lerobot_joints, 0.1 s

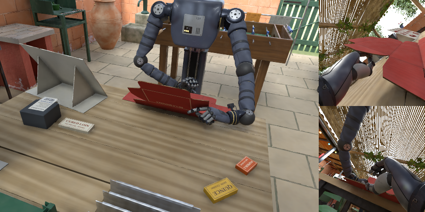R joints 22 18 -109 85 -115 -83 130, 286 95 799, 76 65 -8, 6 5 100, 31, tips 15 24 124, 21 70 125, 4 70 125, -12 70 122, -27 72 109. L joints 45 22 -28 33 133 -69 -108, 675 177 828, 36 -72 -60, -27 54 -80, 0, tips 33 -78 94, 29 -110 121, 6 -41 64, -9 -37 59, -22 -38 55. Torso joints 672. Base. Camera 1536 272 1422, -81 -26 -52, -33 94 5
{"right_j1.pos": 22.2, "right_j2.pos": 17.9, "right_j3.pos": -109.3, "right_j4.pos": 84.6, "right_j5.pos": -115.2, "right_j6.pos": -83.4, "right_j7.pos": 129.6, "right_grip.pos": 32, "right_thumb_x.pos": 14.8, "right_thumb_y.pos": 24.2, "right_thumb_z.pos": 124.4, "right_index_x.pos": 20.9, "right_index_y.pos": 69.7, "right_index_z.pos": 125.1, "right_middle_x.pos": 4.0, "right_middle_y.pos": 69.8, "right_middle_z.pos": 125.5, "right_ring_x.pos": -12.4, "right_ring_y.pos": 70.3, "right_ring_z.pos": 121.7, "right_little_x.pos": -27.4, "right_little_y.pos": 72.4, "right_little_z.pos": 109.2, "left_j1.pos": 44.8, "left_j2.pos": 22.4, "left_j3.pos": -28.3, "left_j4.pos": 32.7, "left_j5.pos": 133.2, "left_j6.pos": -69.3, "left_j7.pos": -107.7, "left_grip.pos": 0, "left_thumb_x.pos": 32.8, "left_thumb_y.pos": -78.4, "left_thumb_z.pos": 94.1, "left_index_x.pos": 28.6, "left_index_y.pos": -110.4, "left_index_z.pos": 121.3, "left_middle_x.pos": 5.5, "left_middle_y.pos": -40.6, "left_middle_z.pos": 63.6, "left_ring_x.pos": -9.4, "left_ring_y.pos": -37.2, "left_ring_z.pos": 58.9, "left_little_x.pos": -21.8, "left_little_y.pos": -37.8, "left_little_z.pos": 54.9, "t1.pos": 672.4, "forward.pos": 0.0, "left.pos": 0.0, "turn_left.pos": 0.0}

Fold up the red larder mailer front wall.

{"right_j1.pos": 21.4, "right_j2.pos": 13.9, "right_j3.pos": -109.4, "right_j4.pos": 75.0, "right_j5.pos": -118.3, "right_j6.pos": -88.6, "right_j7.pos": 135.0, "right_grip.pos": 32, "right_thumb_x.pos": 14.9, "right_thumb_y.pos": 23.9, "right_thumb_z.pos": 124.5, "right_index_x.pos": 20.9, "right_index_y.pos": 69.9, "right_index_z.pos": 125.2, "right_middle_x.pos": 4.0, "right_middle_y.pos": 69.7, "right_middle_z.pos": 125.5, "right_ring_x.pos": -12.4, "right_ring_y.pos": 70.1, "right_ring_z.pos": 121.7, "right_little_x.pos": -27.2, "right_little_y.pos": 72.8, "right_little_z.pos": 109.2, "left_j1.pos": 44.7, "left_j2.pos": 22.4, "left_j3.pos": -28.3, "left_j4.pos": 33.0, "left_j5.pos": 133.2, "left_j6.pos": -69.2, "left_j7.pos": -107.7, "left_grip.pos": 0, "left_thumb_x.pos": 32.7, "left_thumb_y.pos": -77.5, "left_thumb_z.pos": 94.0, "left_index_x.pos": 28.4, "left_index_y.pos": -109.5, "left_index_z.pos": 121.2, "left_middle_x.pos": 5.5, "left_middle_y.pos": -40.6, "left_middle_z.pos": 63.6, "left_ring_x.pos": -9.4, "left_ring_y.pos": -37.2, "left_ring_z.pos": 58.9, "left_little_x.pos": -21.5, "left_little_y.pos": -37.5, "left_little_z.pos": 55.2, "t1.pos": 672.5, "forward.pos": 0.1, "left.pos": 0.0, "turn_left.pos": 0.0}
